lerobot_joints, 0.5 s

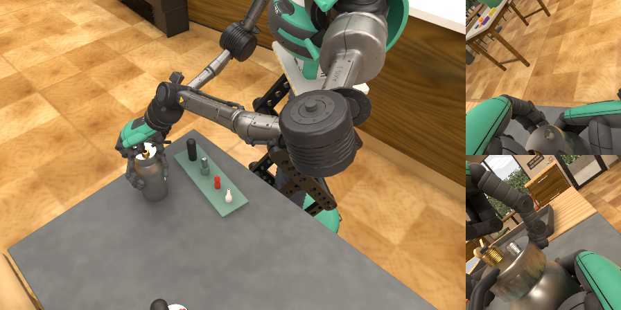R joints 26 -2 -42 56 104 -32 -16, 460 201 92, -28 92 -26, 95 30 1, 49, tips 16 13 123, 21 76 125, 5 78 125, -12 83 121, -27 87 109. L joints 86 63 -106 118 45 -50 60, 465 182 166, 0 1 -100, -97 23 1, 53, tips 15 -13 124, 23 -81 125, 6 -80 125, -10 -41 57, -21 -40 52. Torso joints 362. Base. Camera 355 781 794, -12 -66 -74, -98 18 1
{"right_j1.pos": 26.3, "right_j2.pos": -2.0, "right_j3.pos": -41.9, "right_j4.pos": 56.4, "right_j5.pos": 103.9, "right_j6.pos": -32.3, "right_j7.pos": -15.7, "right_grip.pos": 51, "right_thumb_x.pos": 15.6, "right_thumb_y.pos": 13.0, "right_thumb_z.pos": 123.3, "right_index_x.pos": 21.2, "right_index_y.pos": 76.0, "right_index_z.pos": 124.7, "right_middle_x.pos": 4.6, "right_middle_y.pos": 77.9, "right_middle_z.pos": 124.7, "right_ring_x.pos": -12.2, "right_ring_y.pos": 82.7, "right_ring_z.pos": 120.9, "right_little_x.pos": -27.3, "right_little_y.pos": 86.7, "right_little_z.pos": 108.5, "left_j1.pos": 86.1, "left_j2.pos": 62.6, "left_j3.pos": -105.7, "left_j4.pos": 117.9, "left_j5.pos": 44.8, "left_j6.pos": -50.3, "left_j7.pos": 60.1, "left_grip.pos": 55, "left_thumb_x.pos": 15.1, "left_thumb_y.pos": -12.6, "left_thumb_z.pos": 124.3, "left_index_x.pos": 23.5, "left_index_y.pos": -80.9, "left_index_z.pos": 125.2, "left_middle_x.pos": 5.9, "left_middle_y.pos": -79.8, "left_middle_z.pos": 125.2, "left_ring_x.pos": -9.6, "left_ring_y.pos": -41.1, "left_ring_z.pos": 57.2, "left_little_x.pos": -21.3, "left_little_y.pos": -40.1, "left_little_z.pos": 51.9, "t1.pos": 361.5, "forward.pos": 0.0, "left.pos": 0.0, "turn_left.pos": 0.0}

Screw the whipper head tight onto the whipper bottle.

{"right_j1.pos": 26.4, "right_j2.pos": -1.9, "right_j3.pos": -42.1, "right_j4.pos": 56.1, "right_j5.pos": 103.7, "right_j6.pos": -32.3, "right_j7.pos": -15.3, "right_grip.pos": 36, "right_thumb_x.pos": 17.5, "right_thumb_y.pos": 54.0, "right_thumb_z.pos": 113.3, "right_index_x.pos": 20.3, "right_index_y.pos": 53.6, "right_index_z.pos": 120.3, "right_middle_x.pos": 4.8, "right_middle_y.pos": 62.9, "right_middle_z.pos": 119.6, "right_ring_x.pos": -11.7, "right_ring_y.pos": 74.7, "right_ring_z.pos": 119.9, "right_little_x.pos": -26.8, "right_little_y.pos": 85.6, "right_little_z.pos": 108.6, "left_j1.pos": 90.3, "left_j2.pos": 63.1, "left_j3.pos": -109.0, "left_j4.pos": 105.7, "left_j5.pos": 95.0, "left_j6.pos": -34.8, "left_j7.pos": -18.5, "left_grip.pos": 38, "left_thumb_x.pos": 17.1, "left_thumb_y.pos": -50.5, "left_thumb_z.pos": 114.3, "left_index_x.pos": 22.5, "left_index_y.pos": -60.0, "left_index_z.pos": 121.1, "left_middle_x.pos": 5.8, "left_middle_y.pos": -61.9, "left_middle_z.pos": 120.2, "left_ring_x.pos": -10.6, "left_ring_y.pos": -42.2, "left_ring_z.pos": 57.1, "left_little_x.pos": -21.5, "left_little_y.pos": -41.6, "left_little_z.pos": 51.3, "t1.pos": 361.5, "forward.pos": 0.0, "left.pos": 0.1, "turn_left.pos": 0.0}
